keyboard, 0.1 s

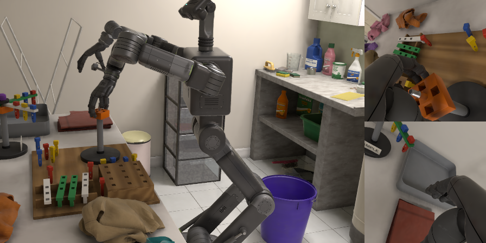R -422 416 2067, 0 100 0, -99 0 -12, 96, tips 15 -12 123, 21 106 124, 4 106 125, -13 107 122, -28 104 102. L -328 525 1731, 0 100 0, 44 0 90, 71, tips 15 -4 125, 24 -90 126, 6 -90 126, -10 -40 63, -22 -39 59. Base. Camera 1542, 1 30 95, 100 -4 0

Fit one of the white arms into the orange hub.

L> r10
